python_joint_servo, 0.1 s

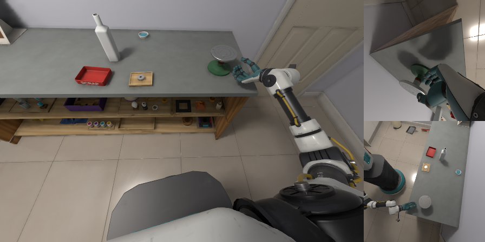R joints 18 55 98 69 -43 163, 624 -458 101, 94 31 14, 15 1 -99, 30, tips 15 24 124, 21 69 125, 4 69 125, -12 69 122, -28 72 109. Torso joints 216. Base. Camera 139 -23 512, 48 -14 -87, -23 -97 3
arm.servo_j([0.312, 0.968, 1.715, 1.210, -0.756, 2.847])
arm.gripper.move(0.030)
arm.move_thumb(0.015, 0.024, 0.124)
arm.move_index(0.021, 0.069, 0.125)
arm.move_middle(0.004, 0.069, 0.125)
arm.move_ring(-0.012, 0.069, 0.122)
arm.move_little(-0.028, 0.072, 0.109)
torso.move(0.216)
base.move(0.000, 0.000, 0.000)

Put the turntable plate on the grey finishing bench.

arm.servo_j([0.404, 0.880, 1.662, 1.161, -0.834, 2.807])
arm.move_thumb(0.015, 0.025, 0.125)
arm.move_little(-0.027, 0.072, 0.109)
